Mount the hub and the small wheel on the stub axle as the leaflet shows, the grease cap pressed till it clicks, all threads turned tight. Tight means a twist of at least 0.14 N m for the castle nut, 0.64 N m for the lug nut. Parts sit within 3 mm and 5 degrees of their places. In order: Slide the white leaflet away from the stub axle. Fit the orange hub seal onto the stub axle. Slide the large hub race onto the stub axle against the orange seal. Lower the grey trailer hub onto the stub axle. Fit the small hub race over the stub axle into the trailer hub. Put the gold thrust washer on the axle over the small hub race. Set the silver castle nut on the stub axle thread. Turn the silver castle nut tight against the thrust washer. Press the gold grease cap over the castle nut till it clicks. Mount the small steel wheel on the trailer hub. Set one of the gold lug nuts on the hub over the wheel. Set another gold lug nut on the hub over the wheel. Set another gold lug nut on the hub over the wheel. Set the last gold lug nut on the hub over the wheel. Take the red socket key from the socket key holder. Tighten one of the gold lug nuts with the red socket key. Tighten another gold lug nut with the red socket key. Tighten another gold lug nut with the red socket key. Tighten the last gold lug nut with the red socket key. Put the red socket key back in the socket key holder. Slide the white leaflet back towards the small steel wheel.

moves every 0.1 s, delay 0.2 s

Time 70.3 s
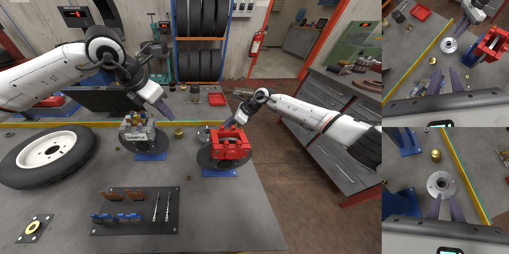C543 R540619372456587523545500589026e601553289 L485577347534588533568501427026e399539289 E500543

L521540531501511499500
L520542530501511498500
L520542530501512498500
L519541529501512499500
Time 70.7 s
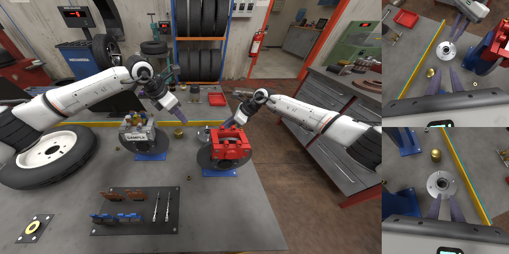C543 R540619372456587523545499589026e601553289 L494592358540588527555500417026e408545293 E500543

L519540527501510499500
L517537520501506499500
L515532514501503500500
L511523509
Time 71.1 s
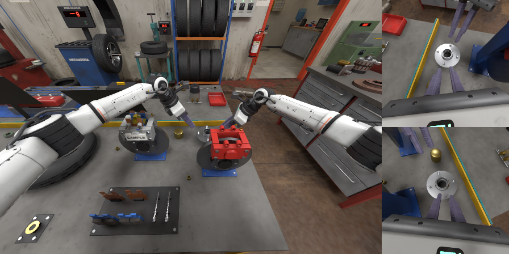C543 R540619372456587523545499589026e601553289 L504611371546587519540499408026e427554298 E500543

L507516505
L503508502
hold
L500500500
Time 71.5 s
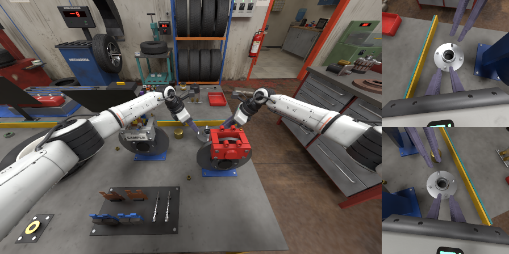C543 R540619372456587523545499589026e601553289 L507619373546587519539500408026e435557298 E500543

hold
hold
R498505502 L502505501
R496510503 L505510503
R493515505 L509515504
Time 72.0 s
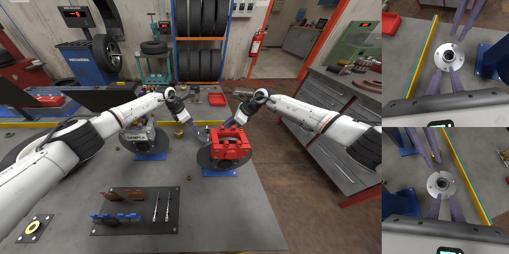C543 R540619372456587523545499589026e601553289 L508619374546587519539500408026e434557298 E500543

R492517506 L510518505500500499500
R493515505500501500500 L509516505
R496512504 L506511504
R498506502 L504505502
